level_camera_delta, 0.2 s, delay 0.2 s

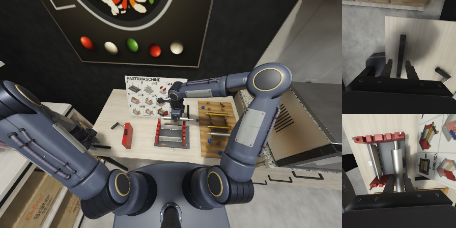R 29 589 383, 0 100 0, 8 0 100, 24. L -471 700 250, 0 100 0, 10 0 100, 36. Base. Head -3 55. Camera 1596, 0 82 57, 100 0 0

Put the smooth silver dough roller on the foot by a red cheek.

R472531495500500500476 L500500500 B500500500 E500500
